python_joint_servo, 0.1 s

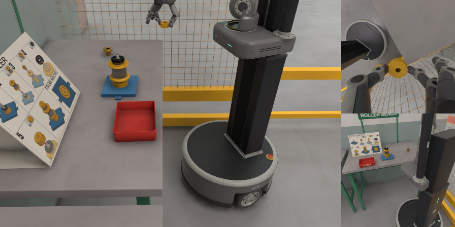R joints 38 13 -19 124 -7 51 -22, 300 -353 985, 0 -1 -100, 61 -79 1, 44, tips 0 -35 175, 30 96 176, 0 33 178, -30 105 172. Torso joints 764. Camera 850 1088 1490, -31 -75 -59, -93 37 1
arm.servo_j([0.671, 0.233, -0.329, 2.156, -0.127, 0.883, -0.388])
arm.gripper.move(0.044)
arm.move_thumb(0.000, -0.035, 0.175)
arm.move_index(0.030, 0.096, 0.176)
arm.move_middle(0.000, 0.033, 0.178)
arm.move_ring(-0.030, 0.105, 0.172)
torso.move(0.764)

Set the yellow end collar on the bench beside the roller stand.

arm.servo_j([0.658, 0.232, -0.236, 2.135, -0.162, 0.911, -0.686])
arm.gripper.move(0.029)
arm.move_thumb(0.000, -0.012, 0.168)
arm.move_index(0.030, 0.095, 0.176)
arm.move_middle(0.000, -0.002, 0.165)
arm.move_ring(-0.030, 0.109, 0.169)
